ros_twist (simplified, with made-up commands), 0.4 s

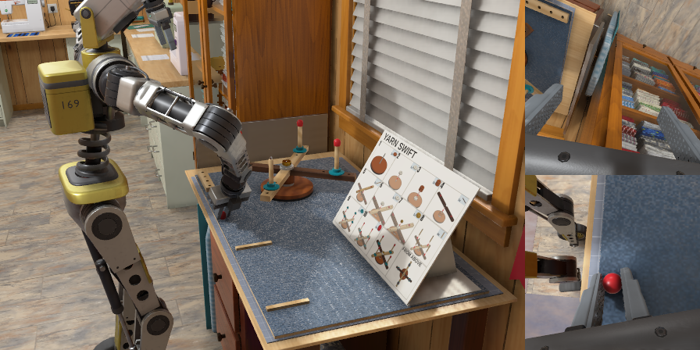R 296 -186 23, -5 52 -85, 99 10 0, 20. L 324 340 437, 26 0 -97, 0 100 0, 110. Base. Camera -227 -1614 778, 38 84 -39, 90 -43 -2

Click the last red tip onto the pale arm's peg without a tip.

right_twist: {linear: {x: 0.003, y: -0.003, z: 0.046}, angular: {x: 0.00, y: 0.01, z: -0.01}}
right_gripper: {position: 0.000}
left_twist: {linear: {x: 0.000, y: 0.000, z: 0.000}, angular: {x: 0.00, y: 0.00, z: 0.00}}
left_gripper: {position: 0.110}
cmd_vel: {linear: {x: 0.000, y: 0.000}, angular: {z: 0.000}}
